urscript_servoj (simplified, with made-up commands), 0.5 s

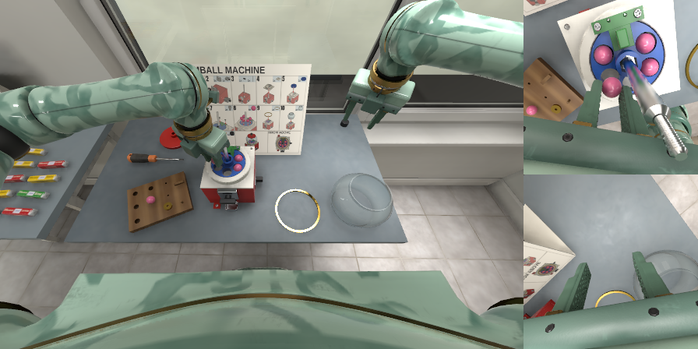R joints 106 51 -95 109 115 -107 -59, 518 -264 228, 18 -11 -98, -50 -87 1, 54. L joints 88 38 -83 120 115 -112 -93, 427 126 175, 6 -3 -100, -51 -86 -1, 23. Torso joints 278. Base. Head 0 60. Camera 158 0 556, 50 0 -86, -1 -100 0
right: servoj([1.8507, 0.8950, -1.6579, 1.8959, 2.0140, -1.8682, -1.0224])
right: rq_move(130)
left: servoj([1.5388, 0.6631, -1.4518, 2.0948, 2.0088, -1.9633, -1.6197])
left: rq_move(202)
set_torso([0.278])
set_base([0.000, 0.000, 0.0000])
set_head([-0.0070, 1.0421])

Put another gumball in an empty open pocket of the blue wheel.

right: servoj([1.8506, 0.8960, -1.6577, 1.8965, 2.0139, -1.8679, -1.0228])
left: servoj([1.4626, 0.6737, -1.4468, 2.0863, 1.9224, -1.9293, -1.6860])
left: rq_move(209)
